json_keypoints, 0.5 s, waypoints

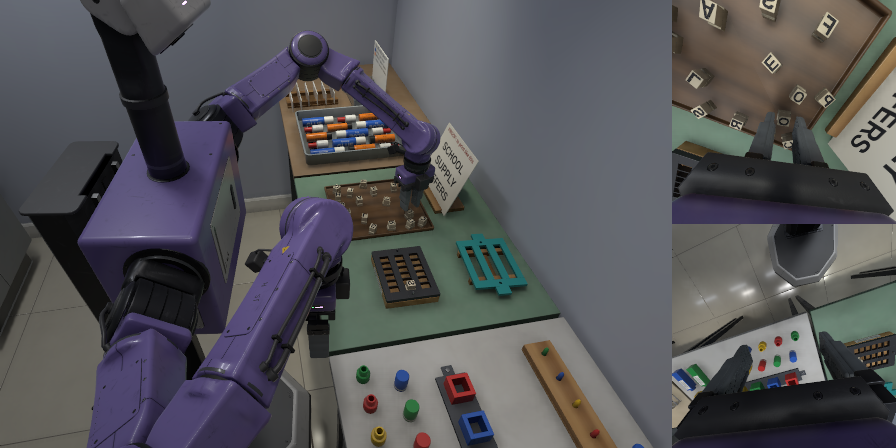R 298 -199 236, 0 0 -100, 0 100 0, 94. L 550 303 54, 0 0 -100, 91 41 0, 27. Base. Camera 307 -588 819, 3 73 -69, 100 -3 1
{"right": {"points": [298.2, -198.6, 355.9, 298.3, -255.7, 235.9, 298.2, -141.7, 235.9]}, "left": {"points": [550.2, 303.0, 174.0, 571.4, 312.6, 54.0, 528.5, 293.2, 54.1]}, "base": [0.0, 0.0, 0.000]}

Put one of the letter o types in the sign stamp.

{"right": {"points": [298.2, -198.8, 355.9, 298.3, -255.9, 235.9, 298.2, -141.9, 235.8]}, "left": {"points": [549.9, 303.8, 147.1, 570.9, 313.6, 27.0, 528.0, 294.2, 27.2]}}
